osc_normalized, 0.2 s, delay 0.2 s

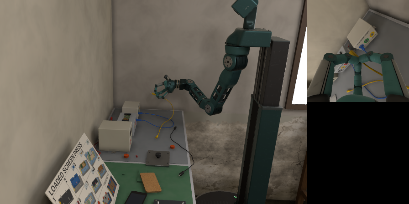R 528 -306 180, 81 -1 -58, -57 -15 -81, 1, tips 0 -6 133, 9 5 137, -9 5 136. Base. Camera 441 1624 791, 5 -94 -33, -100 -6 3

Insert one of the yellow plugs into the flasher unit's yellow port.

[0.079, -0.136, -0.240, -0.054, 0.144, -0.041, 1.00, 0.000, 0.000, 0.000, 0.000, 0.000, 0.000, 0.000, 0.000, 0.000, 0.000, 0.000, 0.000]
